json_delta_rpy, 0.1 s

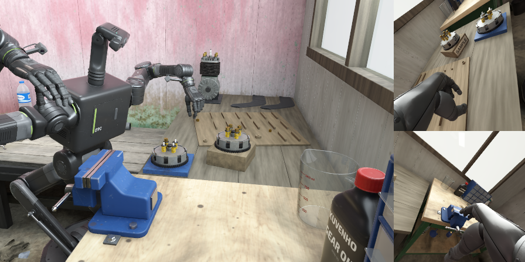R 327 -376 304, 35 0 -94, 94 1 35, 96, tips 15 -12 123, 21 106 124, 4 106 125, -13 107 122, -28 104 102. L 306 381 75, 0 -1 -100, -90 44 0, 13, tips 15 -27 124, 16 -66 125, 6 -44 74, -10 -40 66, -22 -39 59. Base. Camera 1056 -906 541, -46 82 -34, 87 50 2

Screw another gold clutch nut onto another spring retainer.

{"left": {"position": {"x": -5.6, "y": 18.1, "z": -4.1}, "rotation": {"roll": 0.1, "pitch": 0.0, "yaw": 4.2}}}
